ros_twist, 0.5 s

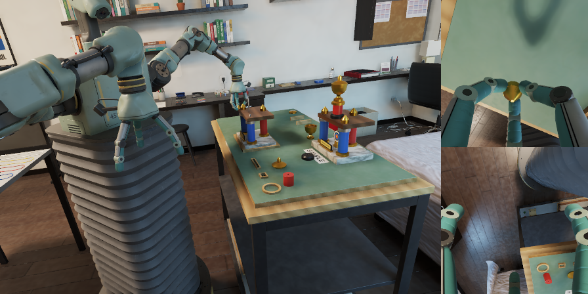R 354 -147 233, 0 0 -100, 0 100 0, 142, tips 0 -82 147, 71 41 147, -71 41 147. L 110 756 110, 0 1 -100, 98 18 0, 20, tips 0 15 146, 17 -9 146, -16 -9 146. Base. Camera 845 -537 463, -53 76 -37, 84 53 -10

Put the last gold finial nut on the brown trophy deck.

right_twist: {linear: {x: 0.000, y: 0.001, z: 0.000}, angular: {x: 0.00, y: 0.00, z: 0.00}}
right_gripper: {position: 0.142}
right_thumb: {thumb_x: 0.000, thumb_y: 0.000, thumb_z: 0.000}
right_index: {index_x: 0.000, index_y: 0.000, index_z: 0.000}
right_middle: {middle_x: 0.000, middle_y: 0.000, middle_z: 0.000}
left_twist: {linear: {x: 0.124, y: -0.172, z: 0.116}, angular: {x: 0.00, y: -0.01, z: 0.80}}
left_gripper: {position: 0.005}
left_thumb: {thumb_x: 0.000, thumb_y: 0.000, thumb_z: 0.000}
left_index: {index_x: 0.000, index_y: 0.000, index_z: 0.000}
left_middle: {middle_x: 0.000, middle_y: 0.000, middle_z: 0.000}
cmd_vel: {linear: {x: 0.000, y: 0.000}, angular: {z: 0.000}}
